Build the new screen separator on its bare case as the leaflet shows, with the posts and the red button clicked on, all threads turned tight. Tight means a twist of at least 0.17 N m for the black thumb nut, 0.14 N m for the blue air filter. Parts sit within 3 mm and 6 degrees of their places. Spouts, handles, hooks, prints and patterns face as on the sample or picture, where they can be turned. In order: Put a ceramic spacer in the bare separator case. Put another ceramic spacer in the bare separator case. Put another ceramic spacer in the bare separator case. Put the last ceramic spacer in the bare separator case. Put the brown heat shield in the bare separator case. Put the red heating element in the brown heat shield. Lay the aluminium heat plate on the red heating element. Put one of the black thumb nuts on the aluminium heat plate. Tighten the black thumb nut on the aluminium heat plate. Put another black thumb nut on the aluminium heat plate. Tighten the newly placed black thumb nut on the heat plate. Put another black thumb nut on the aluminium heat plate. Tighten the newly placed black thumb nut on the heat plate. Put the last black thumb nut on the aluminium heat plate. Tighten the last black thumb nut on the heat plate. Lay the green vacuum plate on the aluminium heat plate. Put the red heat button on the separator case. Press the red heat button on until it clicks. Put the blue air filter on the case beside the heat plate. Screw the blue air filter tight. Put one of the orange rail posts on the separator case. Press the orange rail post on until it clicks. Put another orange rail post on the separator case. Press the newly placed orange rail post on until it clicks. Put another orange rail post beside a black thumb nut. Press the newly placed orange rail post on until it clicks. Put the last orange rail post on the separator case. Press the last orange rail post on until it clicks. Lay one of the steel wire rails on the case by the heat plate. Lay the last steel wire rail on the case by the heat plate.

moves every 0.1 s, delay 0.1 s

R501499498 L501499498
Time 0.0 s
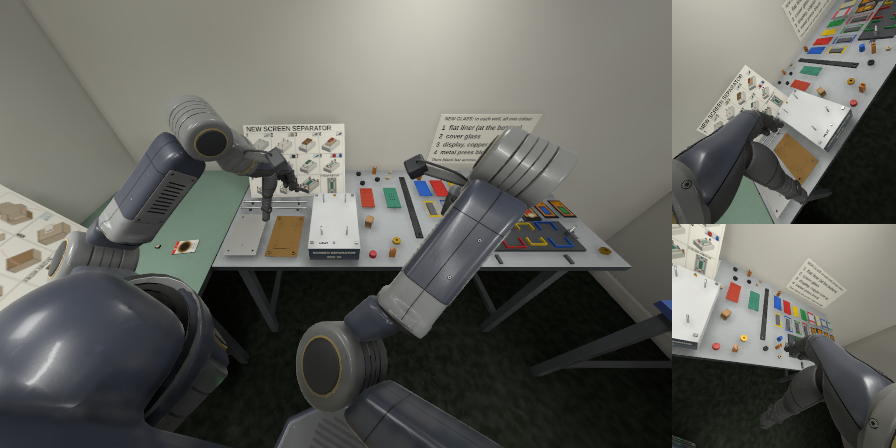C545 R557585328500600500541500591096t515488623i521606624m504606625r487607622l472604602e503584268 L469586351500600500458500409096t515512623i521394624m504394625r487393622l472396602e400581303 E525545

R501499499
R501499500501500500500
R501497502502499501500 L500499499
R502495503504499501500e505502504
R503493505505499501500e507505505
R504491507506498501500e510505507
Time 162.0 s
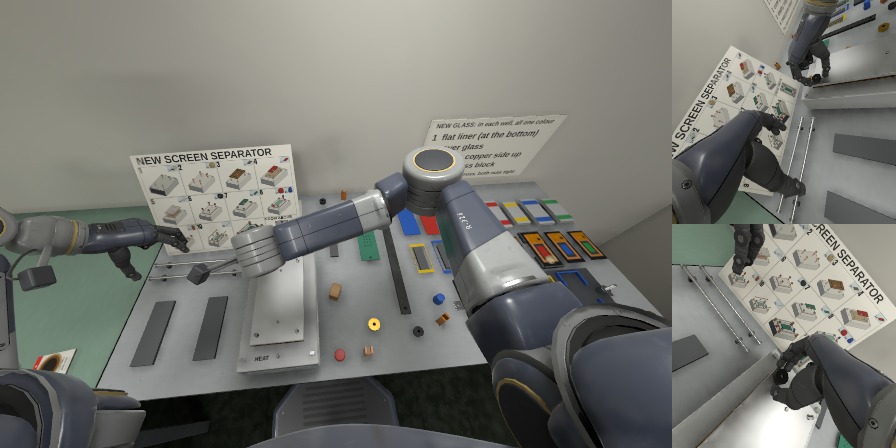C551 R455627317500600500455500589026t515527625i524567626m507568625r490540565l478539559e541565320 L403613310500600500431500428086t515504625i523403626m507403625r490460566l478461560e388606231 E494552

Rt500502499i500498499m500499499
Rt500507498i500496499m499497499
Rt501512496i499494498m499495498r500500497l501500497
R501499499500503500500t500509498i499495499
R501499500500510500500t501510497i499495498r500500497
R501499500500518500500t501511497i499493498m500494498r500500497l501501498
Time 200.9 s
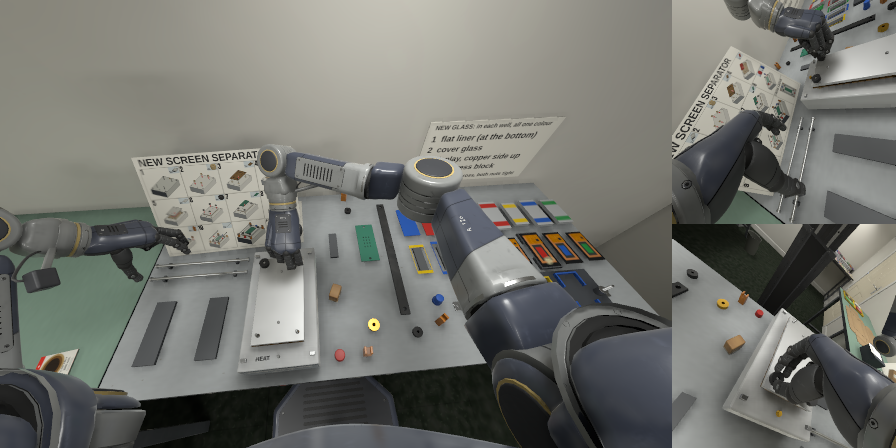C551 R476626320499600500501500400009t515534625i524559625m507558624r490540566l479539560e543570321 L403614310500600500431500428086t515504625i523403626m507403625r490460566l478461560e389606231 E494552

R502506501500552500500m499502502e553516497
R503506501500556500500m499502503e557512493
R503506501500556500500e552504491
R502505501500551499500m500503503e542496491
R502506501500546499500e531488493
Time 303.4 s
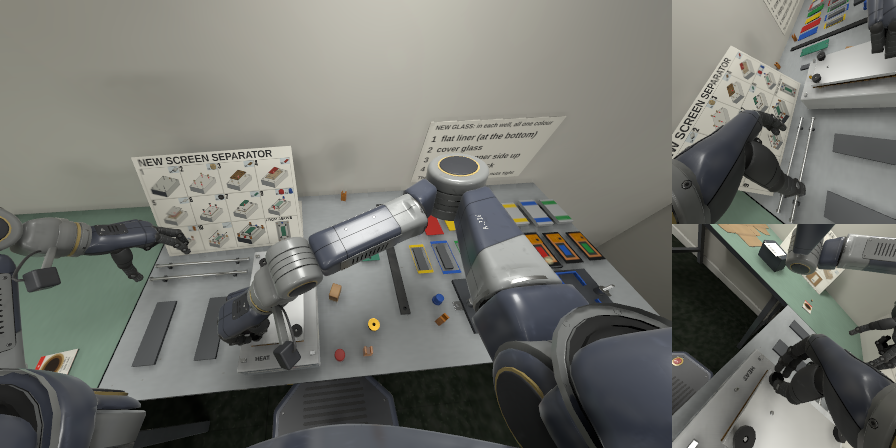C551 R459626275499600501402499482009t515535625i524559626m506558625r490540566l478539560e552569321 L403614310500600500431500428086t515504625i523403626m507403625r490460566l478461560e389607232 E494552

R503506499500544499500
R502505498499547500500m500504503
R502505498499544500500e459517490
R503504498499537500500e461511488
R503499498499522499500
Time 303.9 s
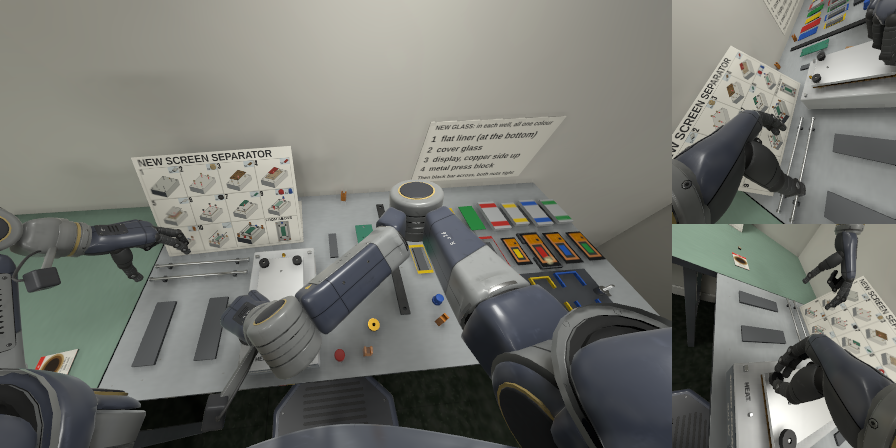C551 R459626275499600501417498556009t515535625i524559626m506558625r490540566l478539560e538580318 L403614310500600500431500428086t515504625i523403626m507403625r490460566l478461560e389607232 E494552

R503495499499508499500
R502495499
R501497499m500500499
Rm500497498
Rm500497498
R501499499500498500500t500496500i500503500m500501499
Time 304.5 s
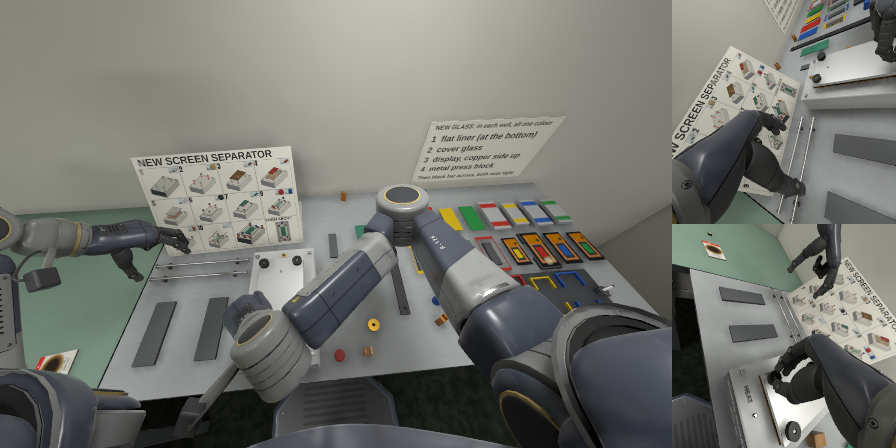C551 R460624275500600500425500566011t515535625i524559626m506561627r490540566l478539560e532581316 L403614310500600500431500428086t515504625i523403626m507403625r490460566l478461560e389607231 E494552

R501500500500486500500t500489500i500510500m500510499
R501500500500471500500e532490510
R502500500500458500500
R502500499500451500500e542470511
R502499499500456501500e528450509
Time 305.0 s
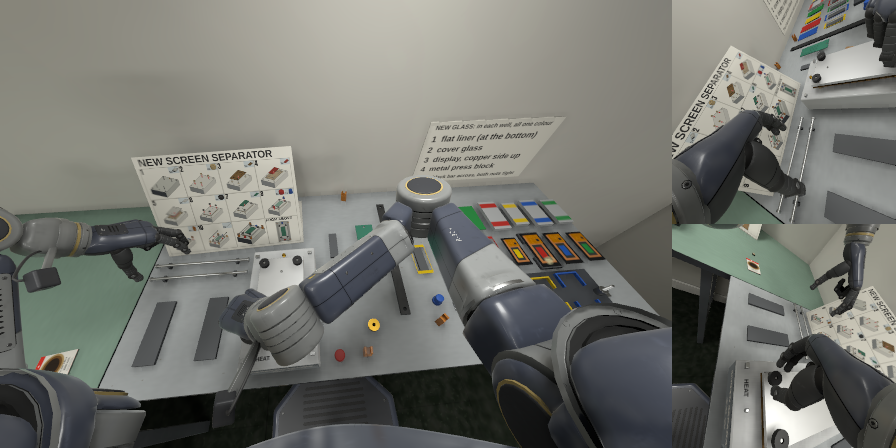C551 R460625275501600501405500533030t515524625i524569626m507569625r490540566l478539560e543577319 L403614310500600500431500428086t515504625i523403626m507403625r490460566l478461560e389607231 E494552

R501498499499464501500e513446505 Le500500501
R500499499499468500500e505457501
R500499501500469500500 Le498497499
R500499501500469501500
R500499500500468501500
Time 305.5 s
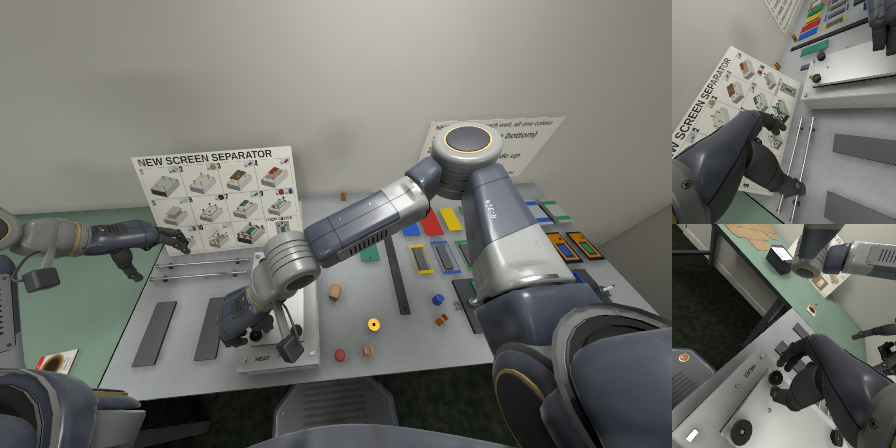C551 R460624275501600501405501469031t515524625i524569626m507570625r490540566l478539560e551556321 L403614310500600500431500428086t515504625i523403626m507403625r490460566l478461560e389606231 E494552

R501499499500466500500
R501499498500458500500
R500500498500451500500
R500500499500447500500e457511492
R501500499501445500500
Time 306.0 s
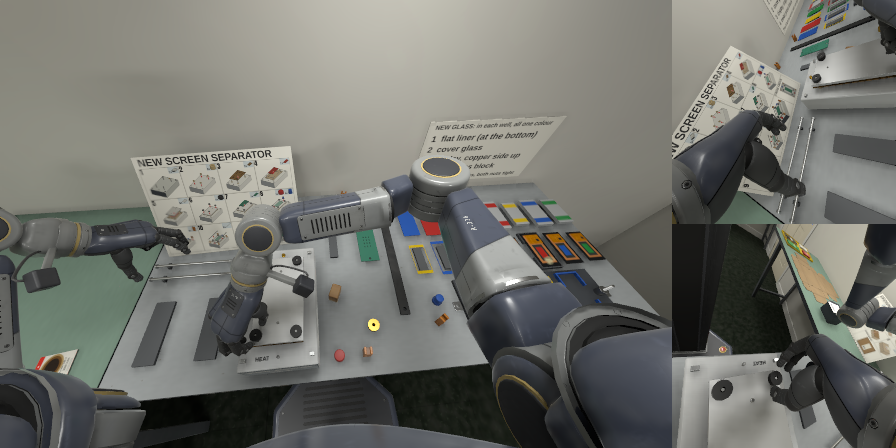C551 R459624275500600501455500411031t515524625i524569626m507570625r490540566l478539560e542570320 L403614310500600500431500428086t515504625i523403626m507403625r490460566l478461560e389606231 E494552

R501500499501445500500e446497484
R501500499501445499500
R500499500501445500500e450490477
R500500499501445500500e455487475
R501500499501452500500e462479477
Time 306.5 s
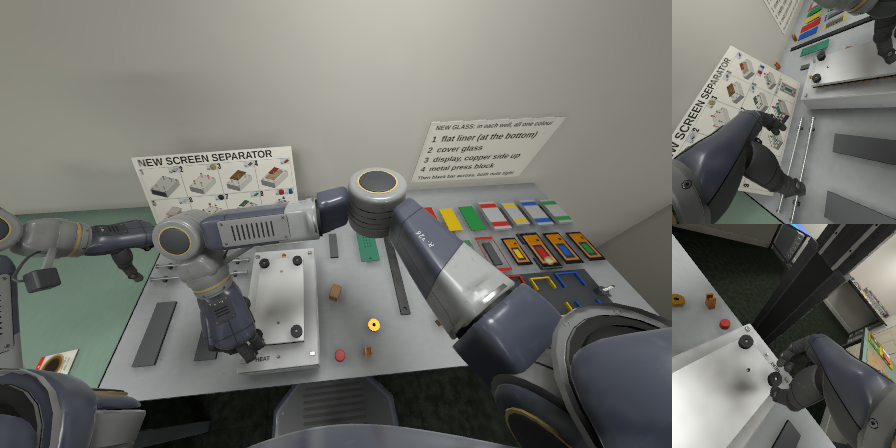C551 R459624275500600500545500411031t515524625i524569626m507570625r490540566l478539560e516569311 L403615310500600500431500428086t515504625i523403626m507403625r490460566l478461560e389606231 E494552

R501500499501462500500e473472481 Le500499500
R501503500501477500500
R502508500
R502511500e497503498
R501510500
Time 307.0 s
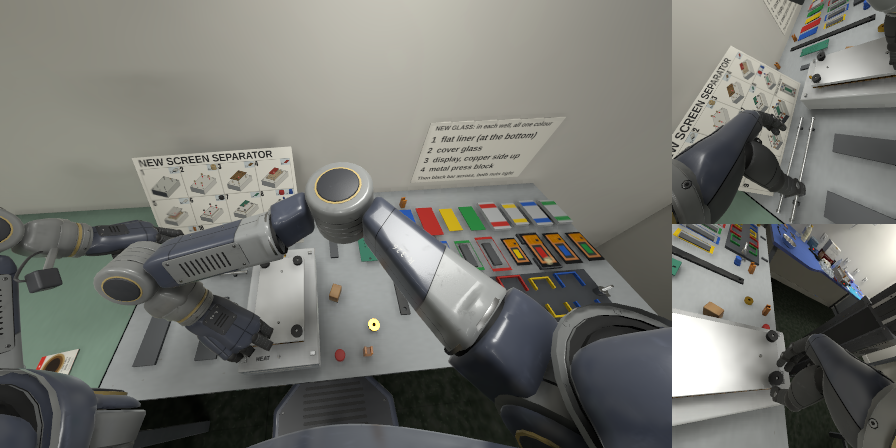C551 R459626275500600500591500459031t515524625i524569626m507570625r490540566l478539560e504561304 L403615310500600500431500428086t515504625i523403626m507403625r490460566l478461560e389606231 E494552

R501506499
hold
hold
hold
Rt500504500i500495500m500497500
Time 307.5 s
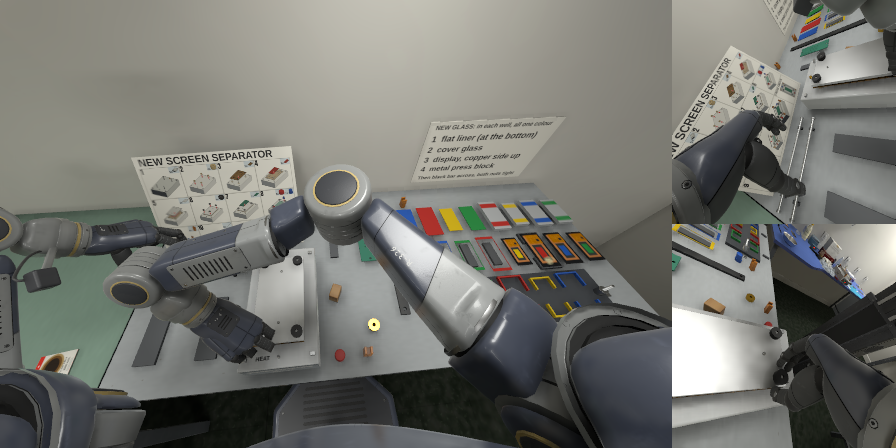C551 R459629275500600500591500459031t515524625i524569626m507570625r490540566l478539560e504562303 L403614310500600500431500428086t515504625i523403626m507403625r490460566l478461560e389606231 E494552

Rt500506500i500494500m500495500
Rt500506500i500494500
Rt500505500i500496500m500495500
Rt500502499i500498499m500499500
Rt500508498i499496499m500498499r500500498l500500498
Rt501513496i499493498m499496498r500500497l501500497
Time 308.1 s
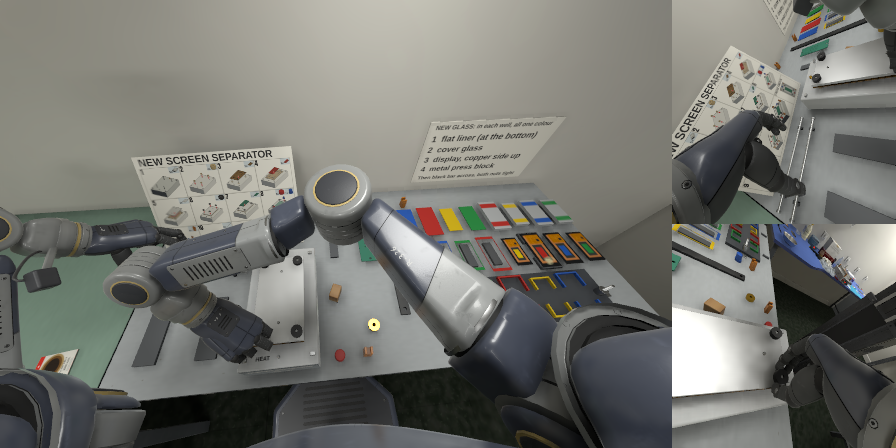C551 R459629275500600500591500458020t516529625i524563626m507564625r490540566l478539560e504562303 L403614310500600500431500428086t515504625i523403626m507403625r490460566l478461560e389606231 E494552

Rt501515495i499492497m499495497r500500497
Rt501516495i499491497m500493498r500500497l501501497
R501499499500506500500r500500497
R501498499500512500500r500500497l501501498
R501498499500515500500r500500497l500500498
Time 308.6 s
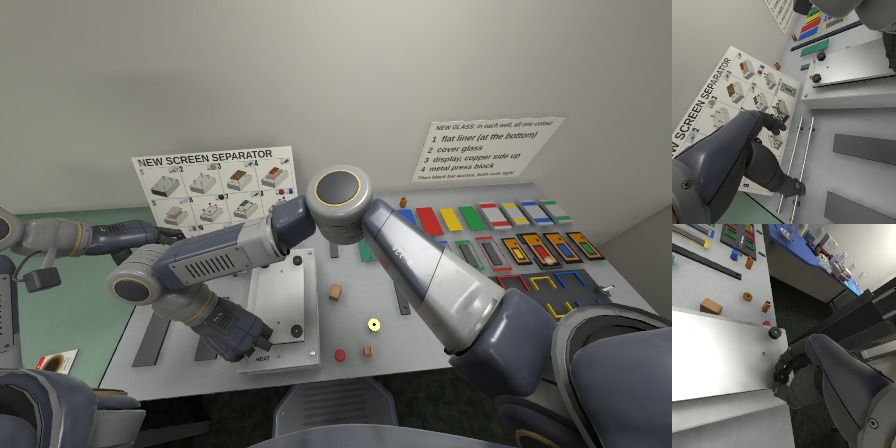C551 R459629275500600500588500453017t515531624i524562625m507563625r490540561l479540555e504562303 L403614310500600500431500428086t515504625i523403626m507403625r490460566l478461560e389606231 E494552

R500498499500517500500l500500498
R500499499500529501500m499493497r500501497l500500498e517502513
R501499499500542501500t503516495l500501498
R501498500500549501500t503518494i498490497m499491496e538503523
R501499500500550501500t503519494r499501499l500501499
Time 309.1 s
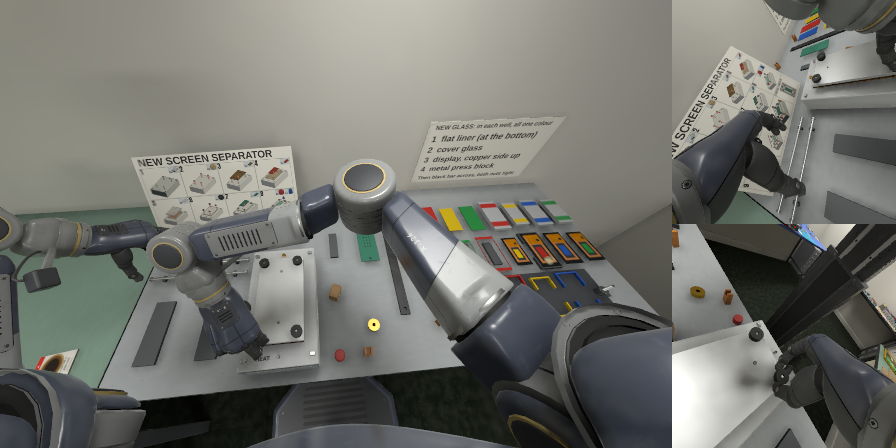C551 R459629275500600500550500413016t515531624i524561625m506563625r490541557l479541552e513564310 L403614310500600500431500428086t515504625i523403626m507403625r490460566l478461560e389606231 E494552

R501499499500550501500t503519494l500501499e544500519
R500498500500550501500i498489496m500490496r500501499e545494516
R500498500500550501500
R500499500500549501500e539484508 Le499500502
R500498500500547501500t504517494i497491497m499491496r500501499
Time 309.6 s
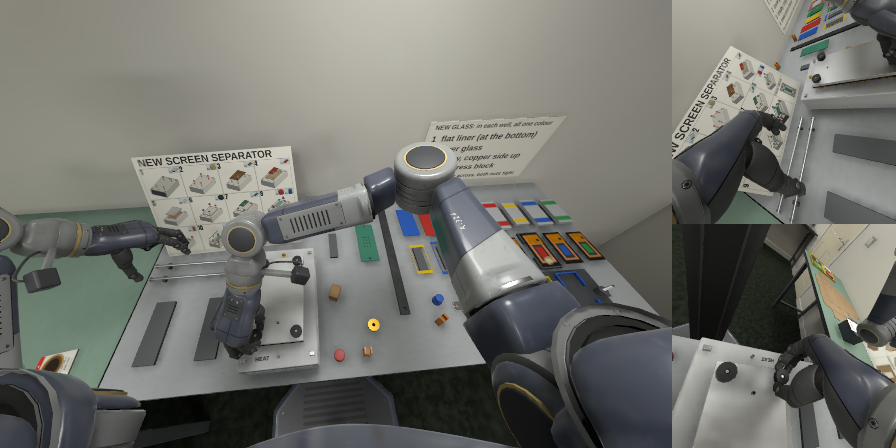C551 R459629275500600501460501409016t514532624i525560625m507564625r490542556l478542551e537563320 L403614310500600500431500428086t515504625i523403626m507403625r490460566l478461560e388606231 E494552

R500498500500544501500t505516495i498493498e519460500
R499499501500538501500
R499499501500531501500t508515495e491449489
R500499501501526500500t510514496
R500498502501516500500i498495498m499491497
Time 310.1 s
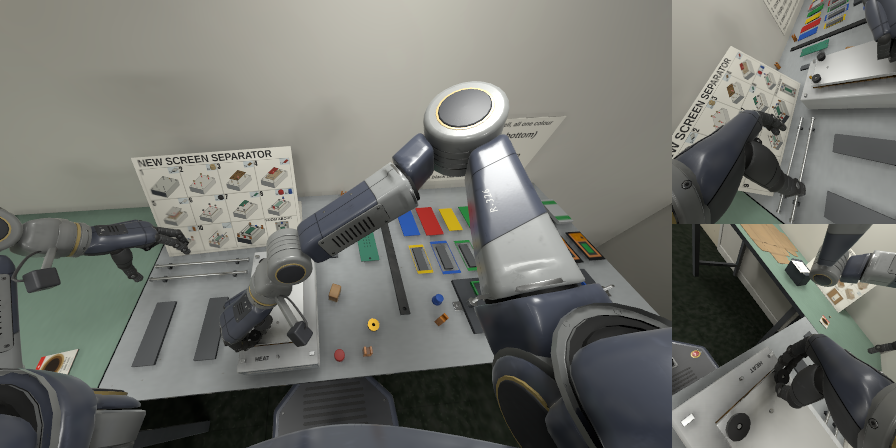C551 R460629275500600500410500457015t510532623i525559625m506564625r490543556l478542551e543542319 L403614310500600500431500428086t515504625i523403626m507403625r490460566l478461560e388606231 E494552

R499498502501506501500t511514496
Rt512514496
hold
Rt510511497i498496499m500492497
Rt503505499i499498499m500497499
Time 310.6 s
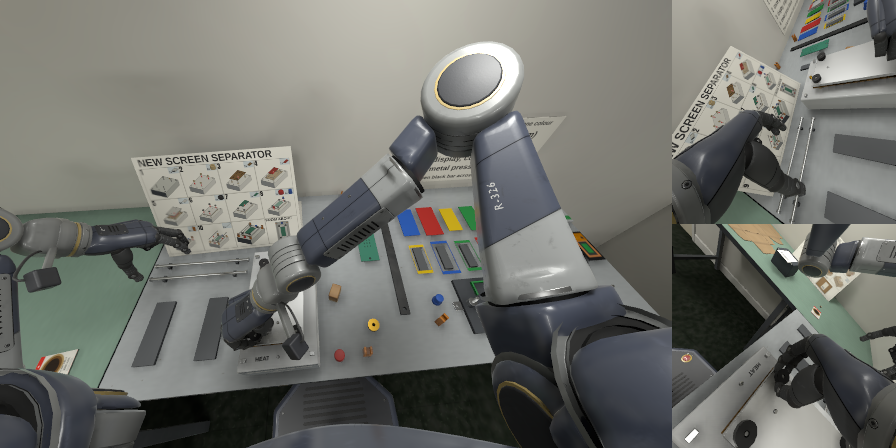C551 R460629275500600499406499465015t512532624i525560625m506564625r490543556l478542551e539532314 L403614310500600500431500428086t515504625i523403626m507403625r490460566l478461560e388606231 E494552

R499498502t499500500i500500499m500501500
Rt499499500i500502500m500502500e503504502
R500499502t500498500i500503500m500503500
Rt500497500i500503500m500504500e504508504
Rt501495500i499507500m500504500r500500503l500499503
Rt503495500i499507500m500502500r500499503
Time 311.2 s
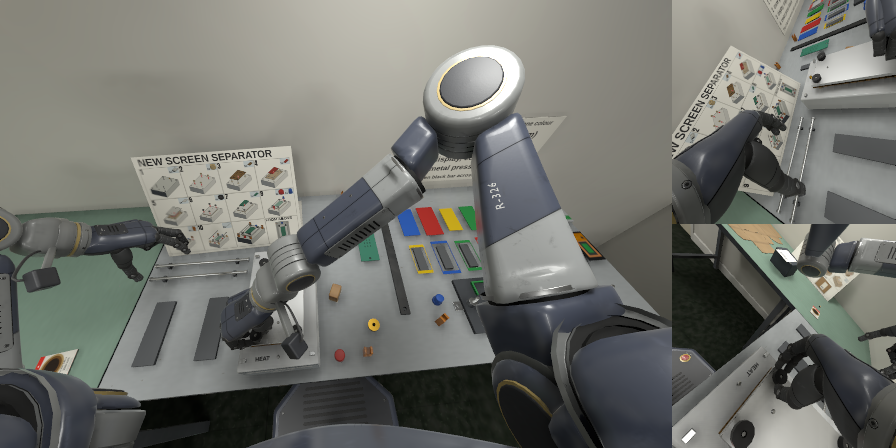C551 R460629275499600500406499466022t511529624i525564625m506568625r490543556l478542551e541533315 L403614310500600500431500428086t515504625i523403626m507403625r490460566l478461560e389606231 E494552

Rt503497500i499505500r500498507l501498506
R501500499500500500500i499501500r500499504
Rr500500504l500500503
R501500499t501503500i500499500m500497500r500499504l500500503
Rt501505500i500496500m500495500
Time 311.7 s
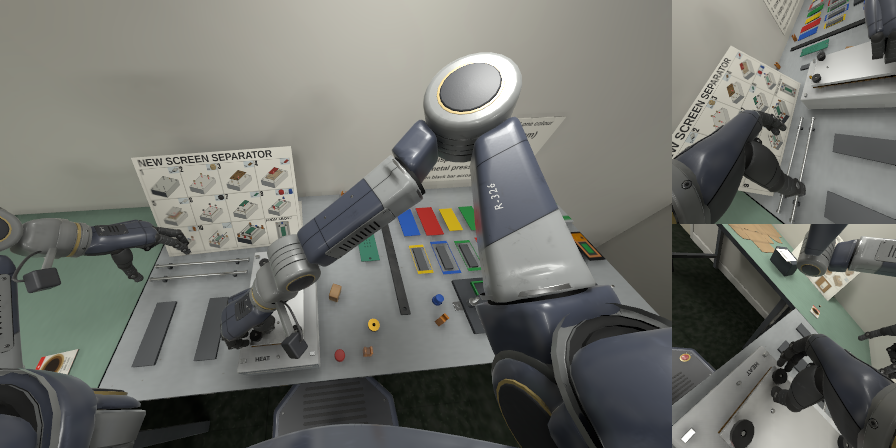C551 R460629275500600500406500466031t514524624i524570625m506570625r490541562l479540557e541534316 L403615310500600500431500428086t515504625i523403626m507403625r490460566l478461560e389606231 E494552

Rm500495500
Rt500504500i500496500m500495500
Rt500503500i500496500m500496500
Rt500503500i500496500
Rt500502499i499500500
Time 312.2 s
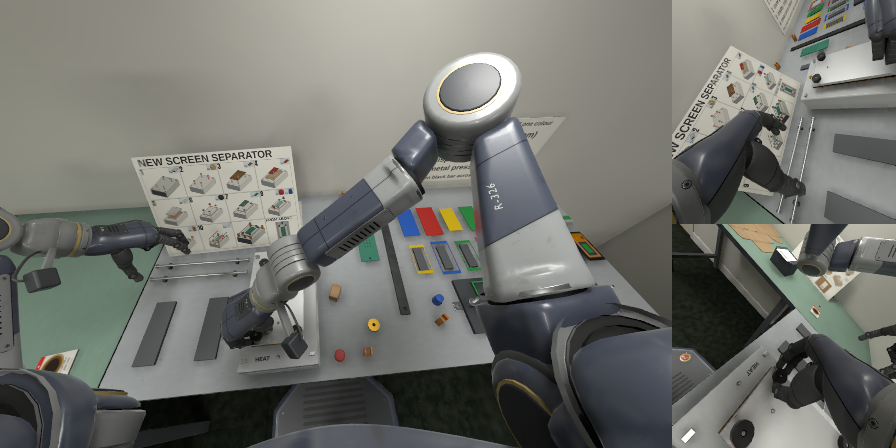C551 R460629275500600500406500466020t515529624i524565625m506564626r490540566l479539559e541534316 L403615310500600500431500428086t515504625i523403626m507403625r490460566l478461560e389606231 E494552

Rt501509498i499498499m500496498r500501498l500500498
Rt502515495i499494498m500492496r500500497
Rt502518495i499492498m500491496l501500497
R501499499500501500500t502518494i499491497m500490496r500500497e501503501
R501500498500507500500r500500497l501501498e498500499
R502501497500514499500t502518494i499490497r500500497l500500498e499505502
R502501497500521499500t503519494m499489496r500500497l500500498e504522508
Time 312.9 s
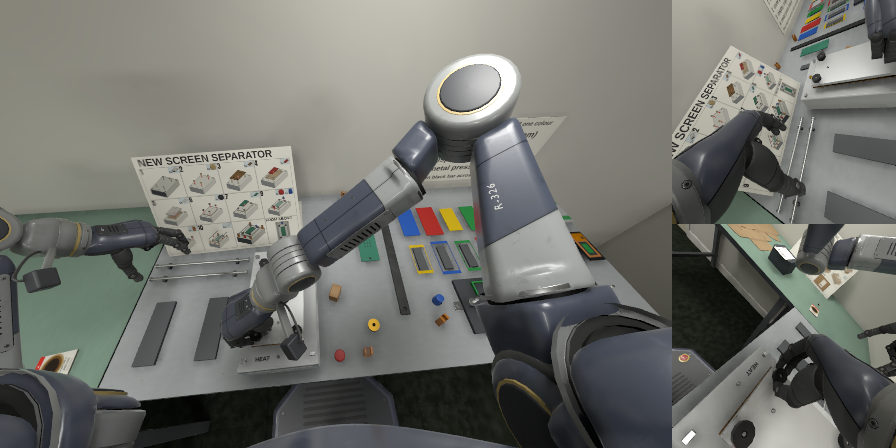C551 R459629275500600500405500470016t514532624i524563625m506562625r491540562l479540556e541534316 L403614310500600500431500428086t515504625i523403626m507403625r490460566l478461560e389606231 E494552

R502501498500526500500t505519494l500500498
R502501499500529501500t507520493i498493498r500501497l500501498
R501501499500530500500t509520493l500501498
R501500499500530500500e482521500
R501500500501530500500t509518494r499501499l500501499
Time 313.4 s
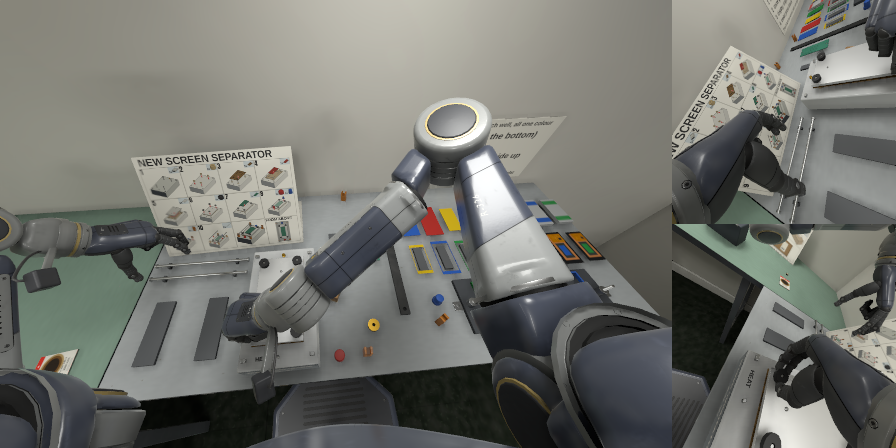C551 R459629275500600500401500516015t511533623i524562624m505563626r491541557l479541552e541548320 L403614310500600500431500428086t515504625i523403626m507403625r490460566l478461560e388606231 E494552

R501500500501527500500
R501500501500522500500e478508494
R501500501500514500500t511517495i498495499r500502499l500500499
Rt512516495i498496499
Rt513515496
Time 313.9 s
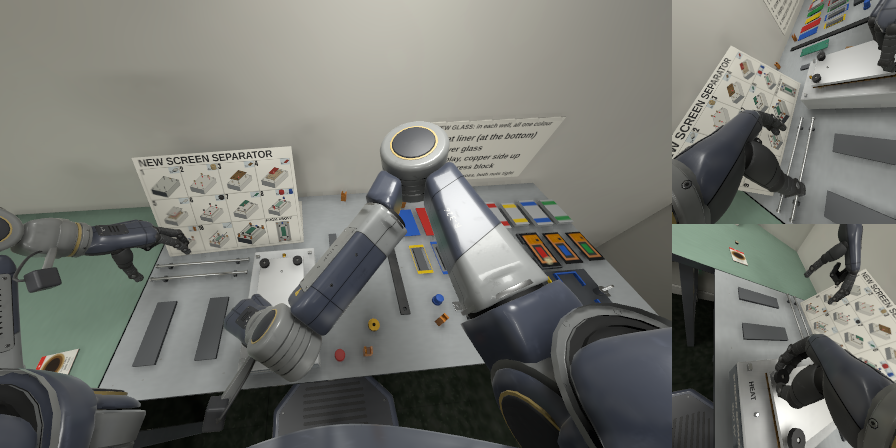C551 R459629275499600500416499554015t510533623i524561624m506564626r490542557l478542552e530554318 L403615310500600500431500428086t515504625i523403626m507403625r490460566l478461560e389606231 E494552

Rt513514496i498497499m500489495
Rt510512497i499496499m500492497
Rt502505499i500498499m500498499
R501499497t497500500i501499500m500502501
R502497499t498499500i500501500m500503501
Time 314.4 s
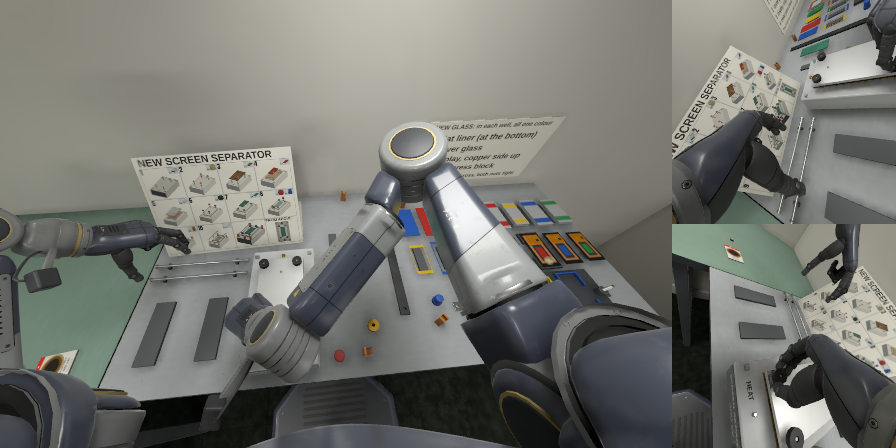C551 R459629275499600500417499556016t513531624i524563625m506561625r490543556l478542551e530554318 L403615310500600500431500428086t515504625i523403626m507403625r490460566l478461560e389606230 E494552

R503494501500499500500t499497500i500502500m500504500
R509490508500497500500t500496500i500503500m500504500
R517487516500496500500t501490500i500511500m500510500r500498504l500499503
R525488525500494500500t503483500i500521499m500517499e551482507
R531491533500491500500t503477500i499524500m500523499r500498507l501498506e564479502
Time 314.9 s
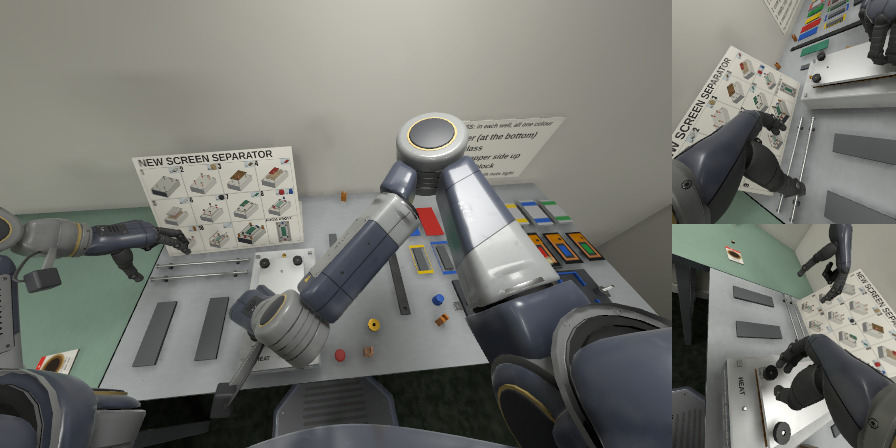C551 R462626278500600500416500554025t511527624i524567625m506567626r490543556l478541551e538551320 L403615310500600500431500428086t515504625i523403626m507403625r490460566l478461560e389606231 E494552

R536495538500490500500t502481500m500518499l501499504e571480495
R537498539500489500500t501488500r500500504l500500503
R537500539500489500500t501495500r500500502l500500502
R537501540500489499500r500500502
R535503538500490500500e543487478
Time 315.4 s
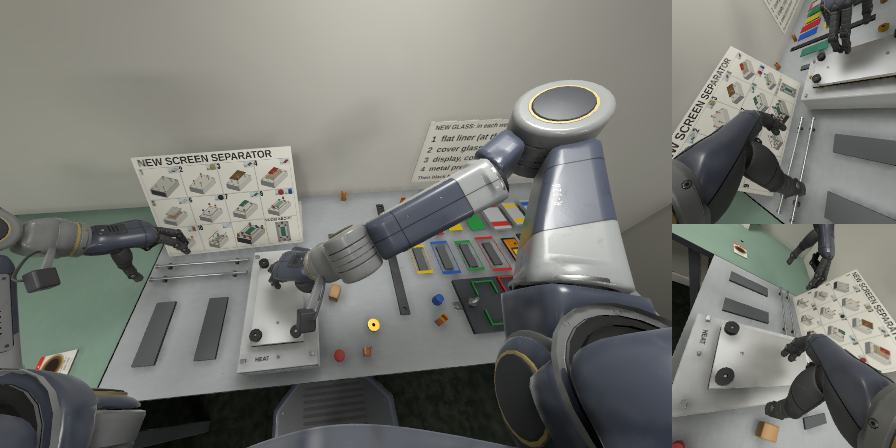C551 R481623299500600500407500536076t514501624i523593625m506592625r490541564l478540558e574540315 L403614310500600500431500428086t515504625i523403626m507403625r490460566l478461560e388606231 E494552

R532506536500491501500r500500501l501500501e541508483
R531510534500491500500e537521487
R531513534501490500500
R532516534501490500500l500500501
R533517535500489500500
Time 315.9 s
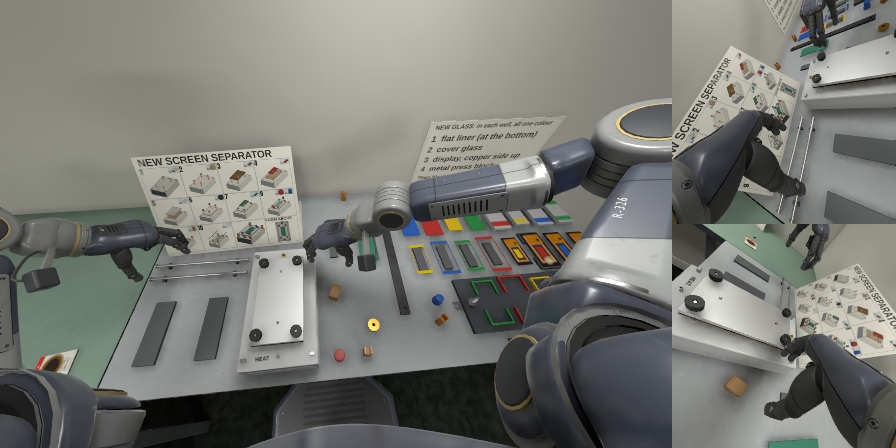C551 R497626318500600500402500521077t515501624i523593625m506592625r490541566l479539559e595544306 L403614310500600500431500428086t515504625i523403626m507403625r490460566l478461560e388606231 E494552

R534518536500489500500
R534519536501489500500e510535492
R533519535501489499500
R531519534501490499500
R527519529501492500500
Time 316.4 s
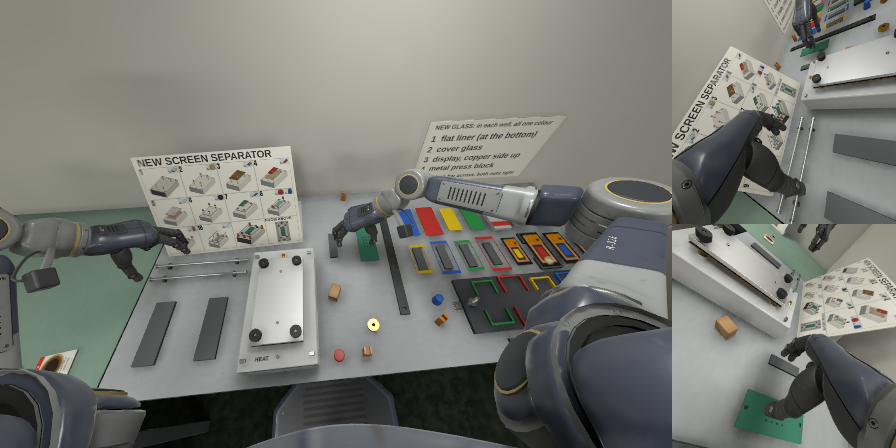C551 R517637340500600500400500500077t515501624i523593625m506592625r490541566l479539560e604566300 L403614310500600500431500428086t515504625i523403626m507403625r490460566l478461560e388606231 E494552

R519517520501494500500
R512513512
R505508505500498499500
R502504501
hold
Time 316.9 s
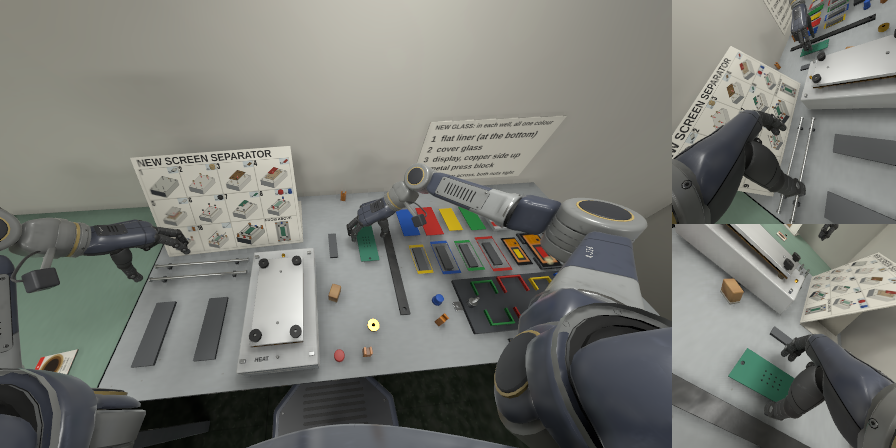C551 R526646350500600500400500491077t515501624i523593625m506592625r490541566l479539560e602575301 L403614309500600500431500428086t515504625i523403626m507403625r490460566l478461560e388606230 E494552

R500500499
hold
hold
R500503499t500505500i500496500m500495500e499499501
R500508499e498502501
R500513499t500505500i500496500e497507500
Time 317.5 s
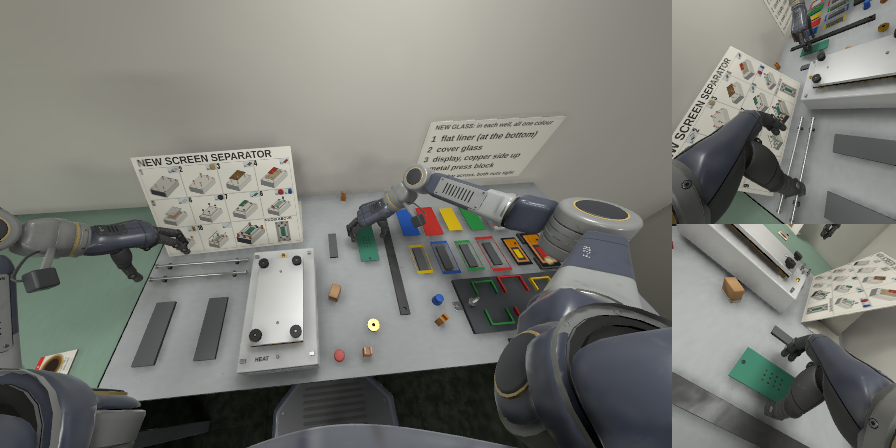C551 R526647350500600500400500491075t515502624i523592625m506591625r490541566l479539560e601575301 L403614309500600500431500428086t515504625i523403626m507403625r490460566l478461560e388606231 E494552

R500516499t501511500i500495500m500495500r500500499l500500499e497510499
R500513499t500501500i500499500m500499500r500500501l500499500e497507500
R500507499
Rm500502500r500500501
hold
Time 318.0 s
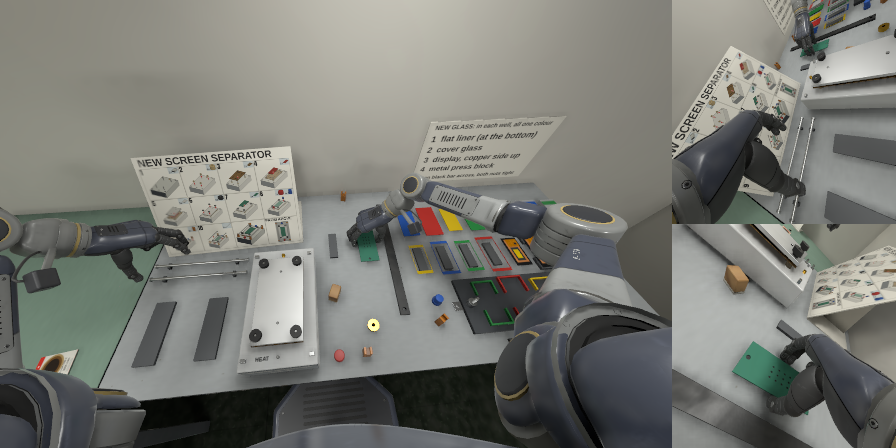C551 R526654350500600500400500490064t515508624i523587625m506586625r490540566l479539560e600579301 L403615309500600500431500428086t515504625i523403626m507403625r490460566l478461560e388606230 E494552

R501500499l500501500
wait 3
Rt500505500i500495500m500495500
hold
Rt500505500m500495500
Rt500502500i500499500m500499500
